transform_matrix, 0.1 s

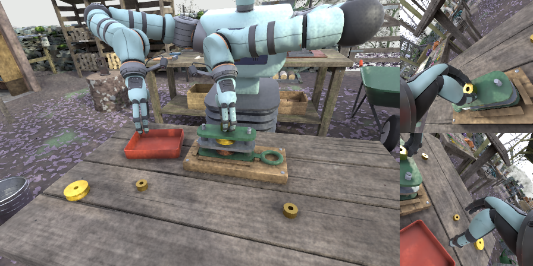R 519 -203 144, 0 0 -100, 92 39 0, 72, tips 12 -3 104, 18 81 105, 3 82 105. L 469 -2 124, 1 0 -100, -91 -42 -1, 22, tips 13 -22 104, 18 -56 105, 3 -56 105. Base. Camera 932 79 377, -82 -27 -50, -28 96 -7
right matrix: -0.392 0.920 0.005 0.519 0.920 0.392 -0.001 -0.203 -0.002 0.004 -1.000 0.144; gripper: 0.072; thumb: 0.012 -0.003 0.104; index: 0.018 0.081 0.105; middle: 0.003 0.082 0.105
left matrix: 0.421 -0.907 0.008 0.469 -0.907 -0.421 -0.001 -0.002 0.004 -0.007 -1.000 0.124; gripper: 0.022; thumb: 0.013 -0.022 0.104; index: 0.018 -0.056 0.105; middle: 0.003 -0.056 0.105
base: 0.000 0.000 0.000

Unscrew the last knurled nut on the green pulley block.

right matrix: -0.392 0.920 0.005 0.520 0.920 0.392 -0.001 -0.202 -0.003 0.004 -1.000 0.144; thumb: 0.013 -0.003 0.104; index: 0.018 0.082 0.105; middle: 0.004 0.082 0.105
left matrix: 0.218 -0.976 -0.004 0.470 -0.976 -0.218 0.000 -0.002 -0.001 0.003 -1.000 0.123; gripper: 0.021; index: 0.018 -0.057 0.105; middle: 0.003 -0.057 0.105
